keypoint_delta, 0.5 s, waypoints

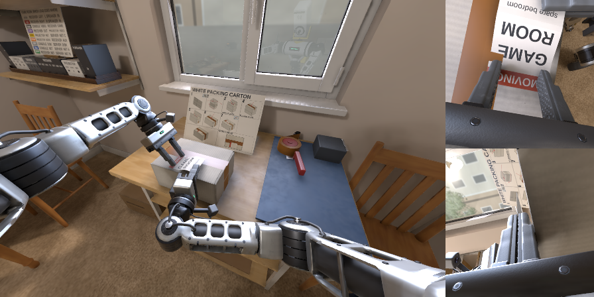R -92 366 357, 13 0 99, 0 100 0, 0. L -169 365 410, 50 84 -21, -38 0 -92, 44. Base. Head -8 38. Camera 506, 0 62 79, 100 0 0

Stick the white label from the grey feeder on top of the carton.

R514494484501486501501514501 L500504501498502500498502500 B501500500 E500500
